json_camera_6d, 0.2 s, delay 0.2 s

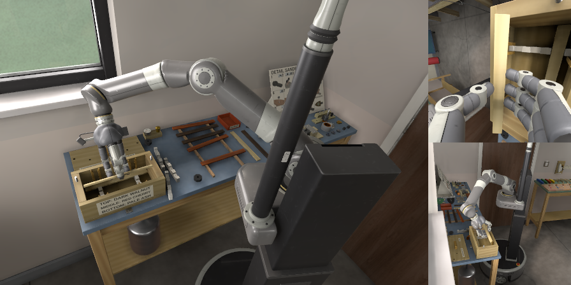R -338 105 962, 20 97 16, -46 -5 89, 18, tips 0 -22 175, 30 19 178, 0 19 178, -30 19 178. Base. Camera 866, 11 -77 -63
{"arm": {"position": [-0.338, 0.105, 0.962], "rotation": [-0.863, 0.254, -0.436, -0.462, -0.047, 0.886], "gripper": 0.018, "thumb": [0.000, -0.022, 0.175], "index": [0.030, 0.019, 0.178], "middle": [0.000, 0.019, 0.178], "ring": [-0.030, 0.019, 0.178]}, "base": [0.000, 0.000, 0.000]}

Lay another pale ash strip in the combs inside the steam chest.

{"arm": {"position": [-0.342, 0.150, 0.995], "rotation": [-0.862, 0.251, -0.441, -0.452, 0.016, 0.892], "gripper": 0.003, "thumb": [0.000, -0.016, 0.173], "index": [0.030, 0.015, 0.177], "middle": [0.000, 0.015, 0.177], "ring": [-0.030, 0.017, 0.177]}, "base": [0.000, 0.000, 0.000]}
